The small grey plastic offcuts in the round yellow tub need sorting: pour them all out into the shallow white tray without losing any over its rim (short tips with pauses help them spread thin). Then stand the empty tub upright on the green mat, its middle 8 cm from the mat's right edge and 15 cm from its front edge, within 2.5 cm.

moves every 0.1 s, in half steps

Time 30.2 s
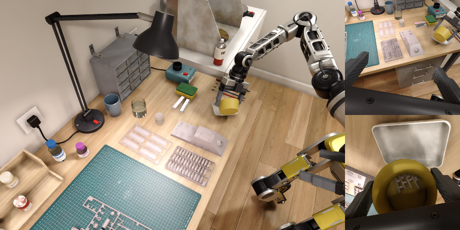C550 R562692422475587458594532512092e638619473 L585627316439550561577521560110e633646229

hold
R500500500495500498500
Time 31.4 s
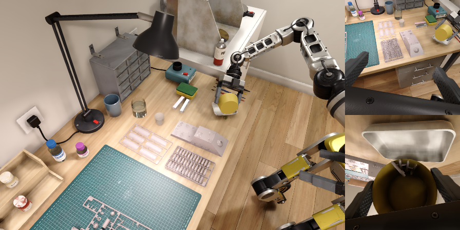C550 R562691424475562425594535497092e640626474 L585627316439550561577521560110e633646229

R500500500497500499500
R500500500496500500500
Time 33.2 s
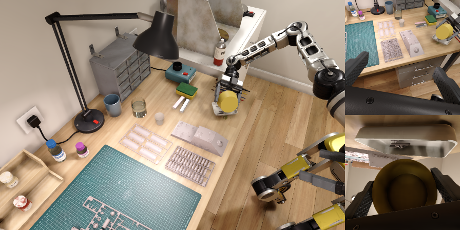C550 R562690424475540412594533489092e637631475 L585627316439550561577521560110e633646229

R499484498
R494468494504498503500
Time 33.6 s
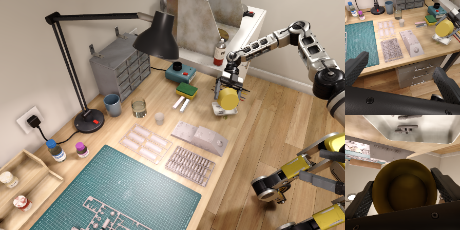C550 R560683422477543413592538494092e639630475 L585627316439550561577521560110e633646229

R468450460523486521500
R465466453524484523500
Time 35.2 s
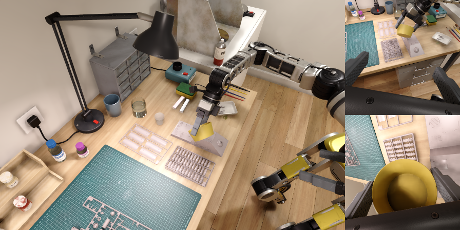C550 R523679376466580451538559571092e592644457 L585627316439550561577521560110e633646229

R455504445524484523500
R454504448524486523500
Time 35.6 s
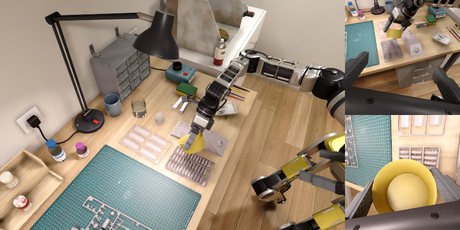C550 R513679365457582463519548585092e581645444 L585627316439550561577521560110e633646229

R453502446525484525500
R453502446524484523500
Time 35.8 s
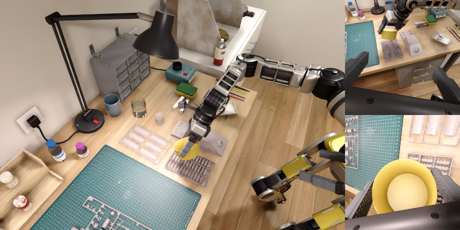C550 R508680359452581468510542590092e576644437 L585627316439550561577521560110e633646229

R454500443524484523500
R455500445525484525500
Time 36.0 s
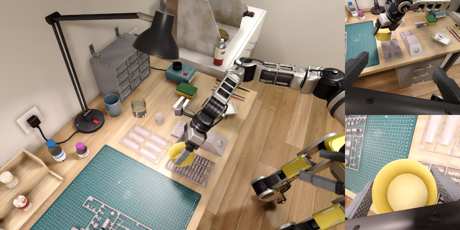C550 R503680353447580472501533594092e572644429 L585627316439550561577521560110e633646229

R453500446525484525500
R453502446525484525500
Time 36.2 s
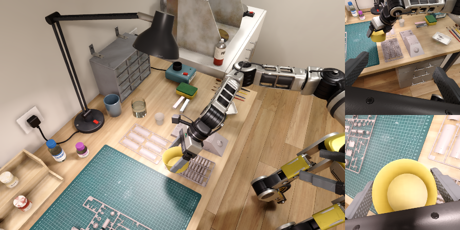C550 R498680347441578477493523597092e570643422 L585627316439550561577521560110e633646229

R452502444525484525500
R452504444524484523500e485486424
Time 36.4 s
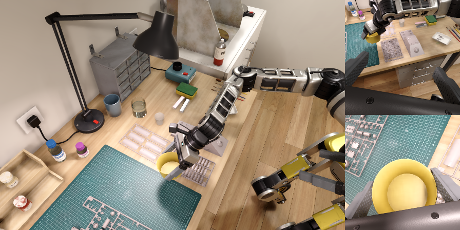C550 R493680341436574481485513598092e568643414 L585627316439550561577521560110e633646229

R450518439522486519500e490496414
R447532438519490517500
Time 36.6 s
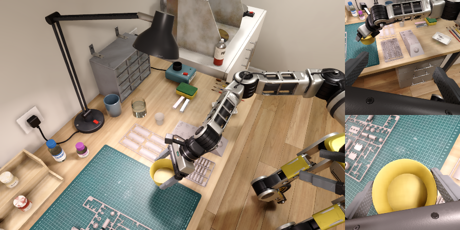C550 R488681336433572483481506598092e566642405 L585627316439550561577521560110e633646229

R457552448510494510500
R468560463
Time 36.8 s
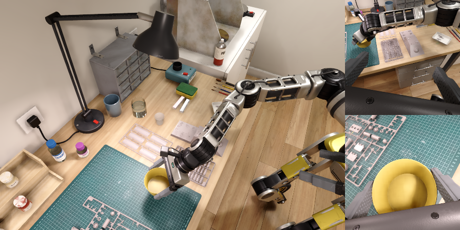C550 R483688329430570484478500598092e567644395 L585627316439550561577521560110e633646229

R480560481
R489552492
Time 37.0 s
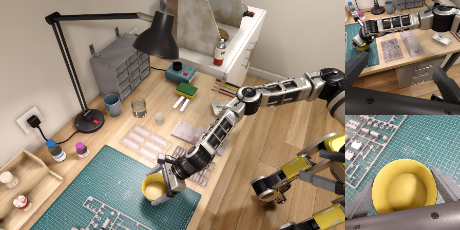C550 R481694328430569484478500598092e568647390 L585627316439550561577521560110e633646229

R495538498
R497522499500500500500
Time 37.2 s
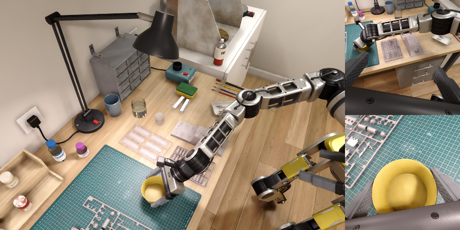C550 R480697327430569484478500598092e568649388 L585627316439550561577521560110e633646229

R500510500
hold
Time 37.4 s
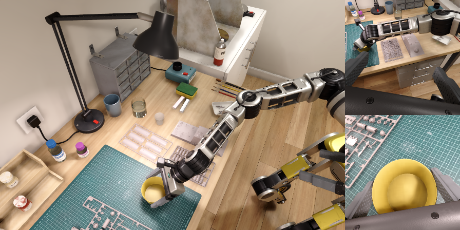C550 R480698327430569484478500598092e568650387 L585627316439550561577521560110e633646229

hold
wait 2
R500502500500500500518
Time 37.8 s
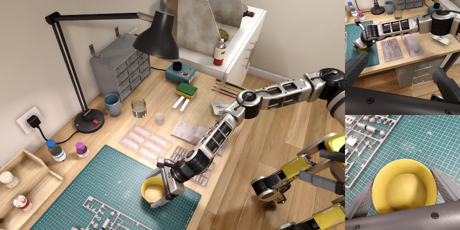C550 R480698327430569484478500598092e568650388 L585627316439550561577521560110e633646229

hold
hold
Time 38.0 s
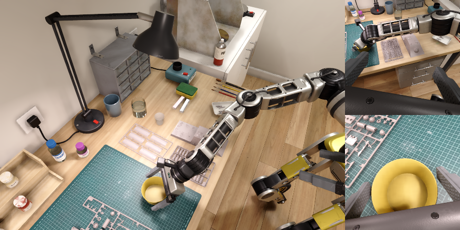C550 R480698327430569484478500598110e568650388 L585627316439550561577521560110e633646229

hold
R503492501
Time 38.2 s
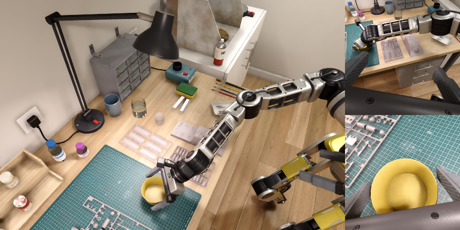C550 R480698327430569484478500598110e568650387 L585627316439550561577521560110e633646229

R510482501
R522464506
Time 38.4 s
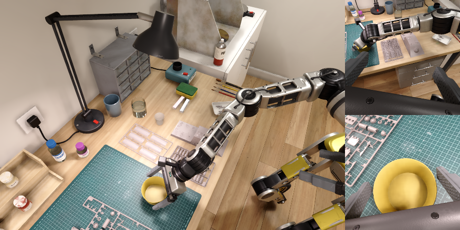C550 R482696328430569484478500598110e568649389 L585627316439550561577521560110e633646229

R538444511
R553432513
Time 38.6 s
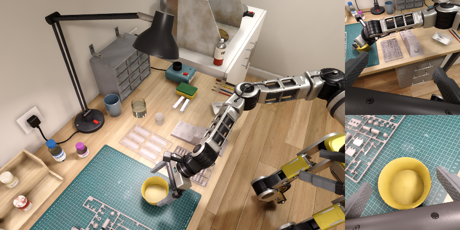C550 R486689329430569484478500598110e567647395 L585627316439550561577521560110e633646229

R563430515
R563438515
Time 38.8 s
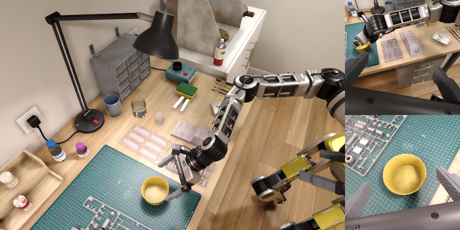C550 R493682330429569484478500598110e566643401 L585627316439550561577521560110e633646229

R561448514
R551462513
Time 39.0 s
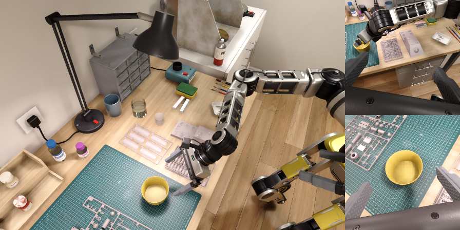C550 R500677332429569484478500598110e567640406 L585627316439550561577521560110e633646229

R534476508
R518488504
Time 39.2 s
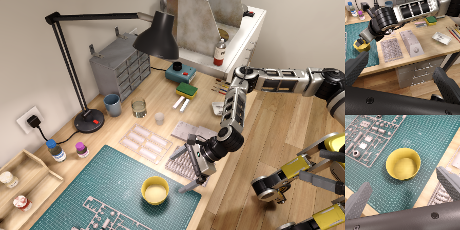C550 R502675333430569484478500598110e567639409 L585627316439550561577521560110e633646229

hold
hold
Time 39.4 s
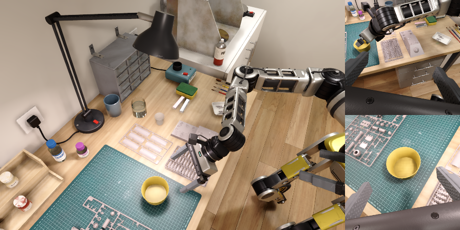C550 R503674333430569484478500598110e567639409 L585627316439550561577521560110e633646229

hold
hold
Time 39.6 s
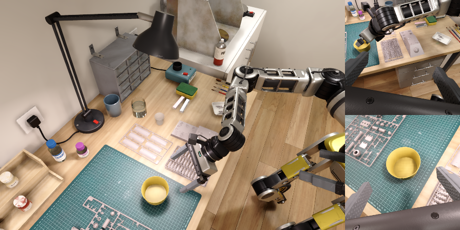C550 R503674333430569484478500598110e567639409 L585627316439550561577521560110e633646229

hold
hold
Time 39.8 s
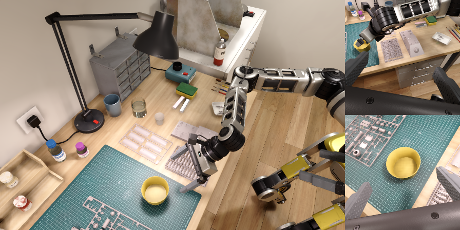C550 R503674333430569484478500598110e567639409 L585627316439550561577521560110e633646229

hold
hold
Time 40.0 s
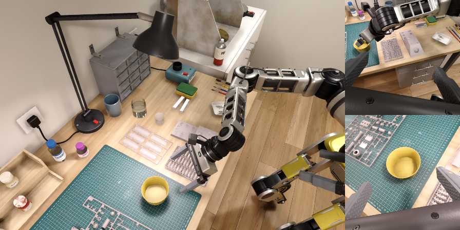C550 R503674333430569484478500598110e567639409 L585627316439550561577521560110e633646229

done
